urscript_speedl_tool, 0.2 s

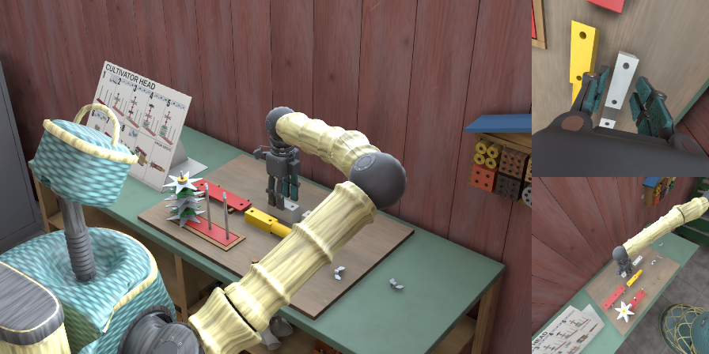R 15 1116 1636, 0 100 -1, 66 1 75, 46. Camera 1194, -2 54 84, 100 3 0

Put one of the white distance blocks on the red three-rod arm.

speedl(in_tool([-0.003, -0.003, 0.040, 0.00, 0.00, 0.00]), a=5)
rq_move(150)
